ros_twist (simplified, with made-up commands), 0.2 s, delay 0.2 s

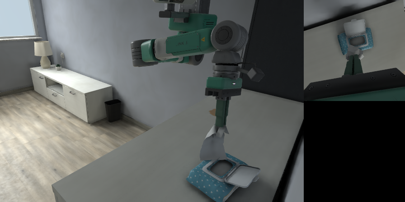R 443 372 1000, 20 15 -97, 98 -12 18, 2. Base. Camera 938 536 1260, -71 -59 -39, -65 76 3

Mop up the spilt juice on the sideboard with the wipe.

twist: {linear: {x: -0.052, y: -0.041, z: 0.016}, angular: {x: 0.17, y: -0.17, z: -0.01}}
gripper: {position: 0.002}
cmd_vel: {linear: {x: 0.000, y: 0.000}, angular: {z: 0.00}}
